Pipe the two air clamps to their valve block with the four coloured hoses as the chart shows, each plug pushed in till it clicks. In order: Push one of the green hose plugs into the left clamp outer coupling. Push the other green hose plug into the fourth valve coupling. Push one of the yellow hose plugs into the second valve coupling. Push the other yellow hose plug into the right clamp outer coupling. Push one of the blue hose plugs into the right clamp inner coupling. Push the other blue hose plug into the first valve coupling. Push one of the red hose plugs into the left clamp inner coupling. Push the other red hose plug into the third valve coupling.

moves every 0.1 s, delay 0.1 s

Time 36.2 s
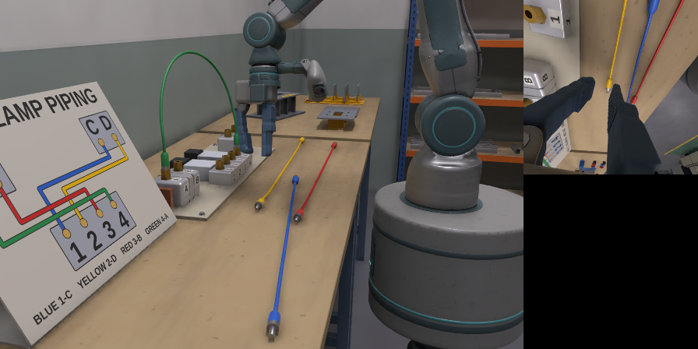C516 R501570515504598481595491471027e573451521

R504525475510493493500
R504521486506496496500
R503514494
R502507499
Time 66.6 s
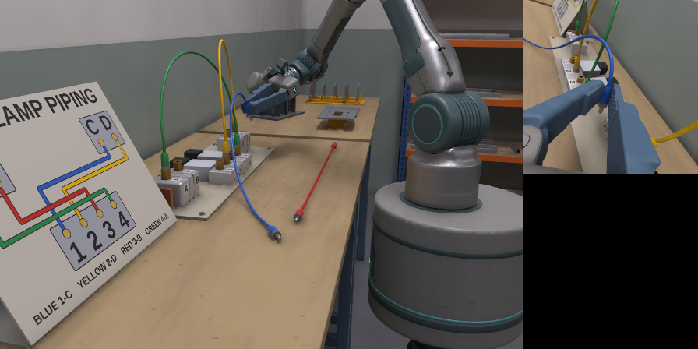C516 R487555601423532445440490579013e569469575

R478498525481507515500
R476502518483506513500
R478506510487504510500
R482507504492503507500
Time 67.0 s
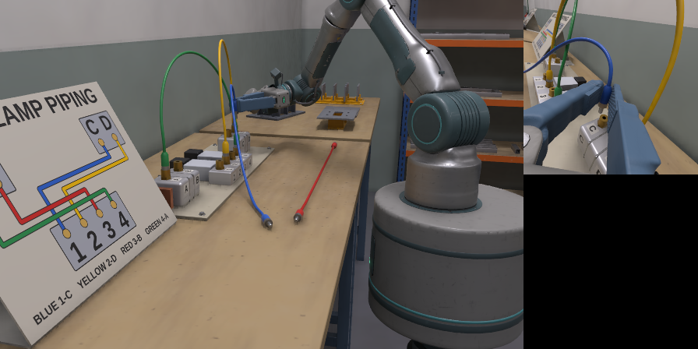C516 R478556611415504447447499585013e563483588

R488506499496502504500
R494503497
R498501497
hold
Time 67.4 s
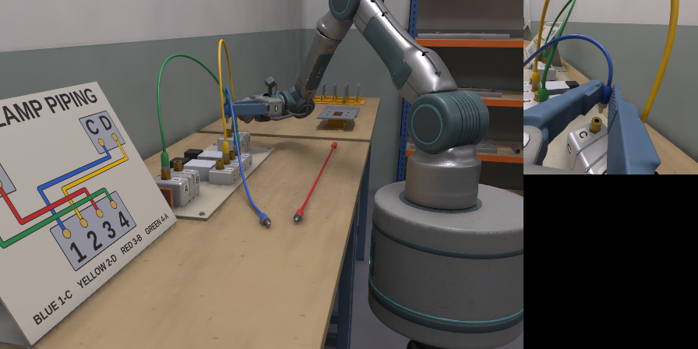C516 R474558611414499448448500586013e560486589

hold
hold
hold
hold
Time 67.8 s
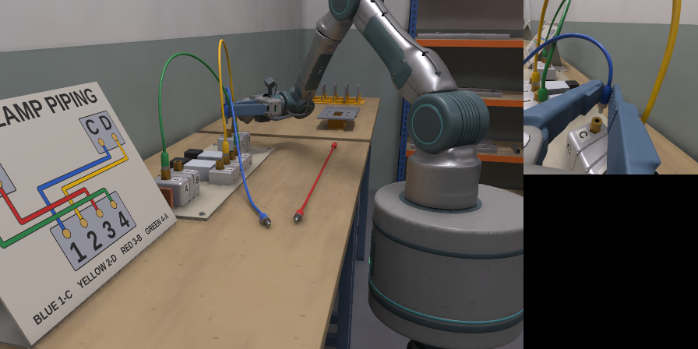C516 R474558611414500448448500586013e560486589

hold
R500498497
hold
hold
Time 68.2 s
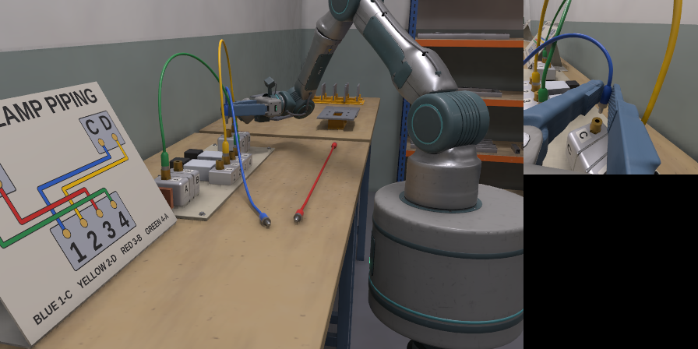C516 R474558610414500448448500586013e560486589

hold
hold
hold
R501498498
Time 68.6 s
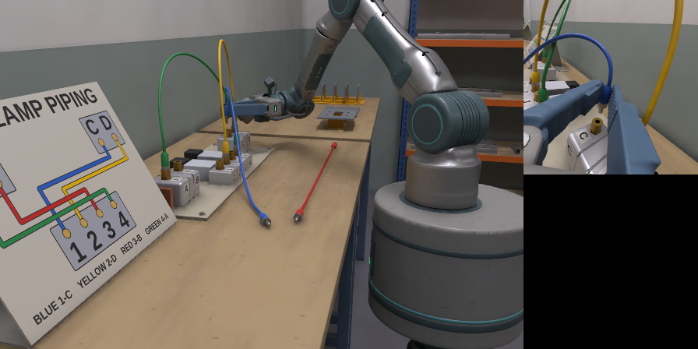C516 R474558610414500448448500586013e560486589

hold
hold
hold
R501502500
R502505500
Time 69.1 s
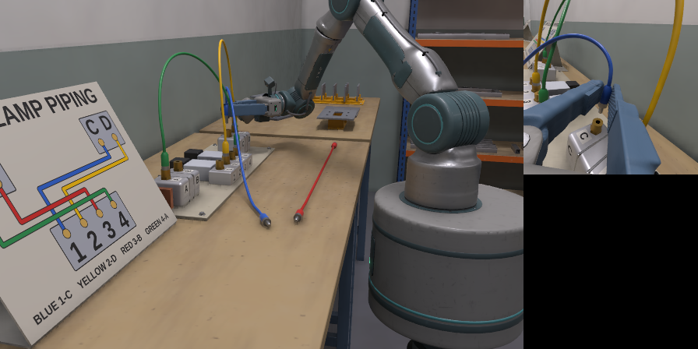C516 R474558610414500448448500586013e560486589

R502507500
R502508500
R501508499
R501507499
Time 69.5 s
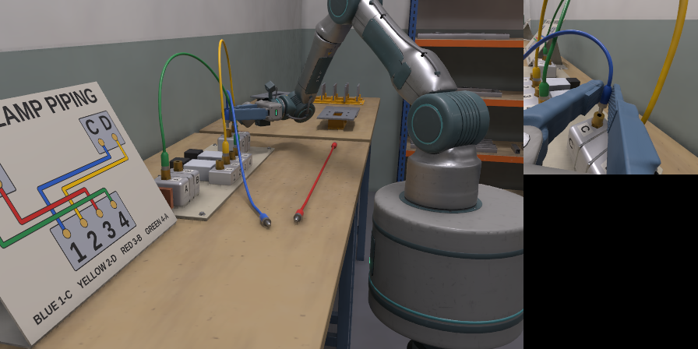C516 R475562611414500448448500586013e559489591

R501505498
R501504499
hold
hold
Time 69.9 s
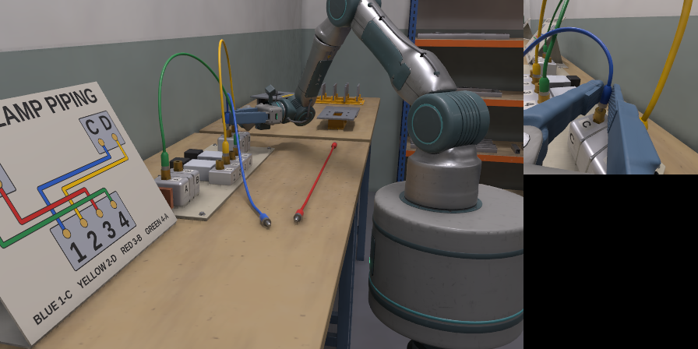C516 R475564611414499448448500586013e559490592

hold
hold
R500501499
R500503499
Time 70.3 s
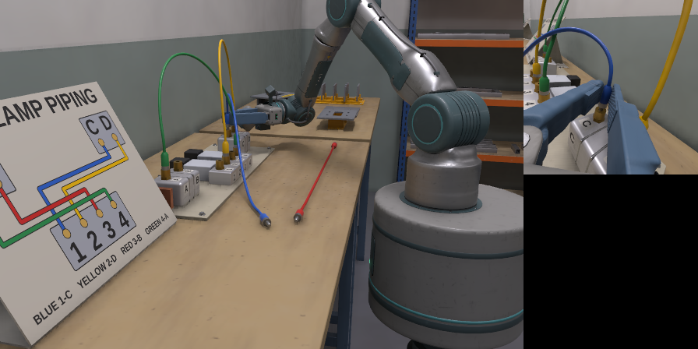C516 R475564611414499448448500586013e559490592

R500506499
R501508499
R500509499
R500509499
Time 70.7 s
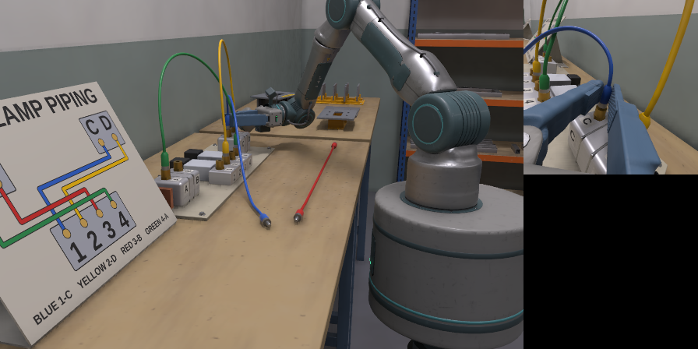C516 R475566611415499448448500585013e558492593

hold
hold
R500502499
R500499499
R500498499
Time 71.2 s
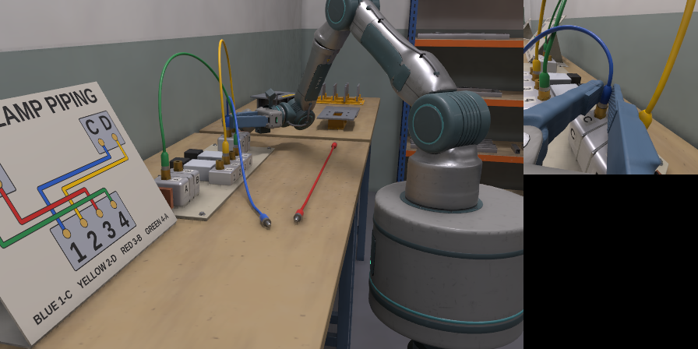C516 R475566611415499448448500585013e558492593

hold
hold
R501498499500500500514
R500498499500500500510
hold
